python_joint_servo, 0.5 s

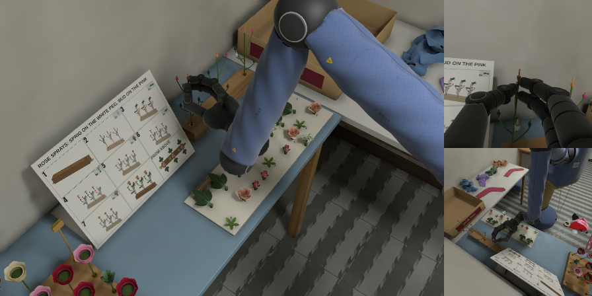R joints -43 129 -28 110 -81 -77 -22, 469 -1017 219, 36 -93 4, -93 -36 2, 0, tips 0 -11 176, 15 10 178, -15 9 178. Torso joints 623. Base. Camera 730 -60 1183, -22 -58 -78, -94 35 0
arm.servo_j([-0.752, 2.253, -0.482, 1.927, -1.414, -1.342, -0.388])
arm.gripper.move(0.000)
arm.move_thumb(0.000, -0.011, 0.176)
arm.move_index(0.015, 0.010, 0.178)
arm.move_middle(-0.015, 0.009, 0.178)
torso.move(0.623)
base.move(0.000, 0.000, 0.000)

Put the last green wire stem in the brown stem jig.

arm.servo_j([-0.757, 2.186, -0.429, 1.901, -1.492, -1.385, -0.377])
arm.move_thumb(0.000, -0.005, 0.173)
arm.move_index(0.015, 0.006, 0.176)
arm.move_middle(-0.015, 0.004, 0.176)
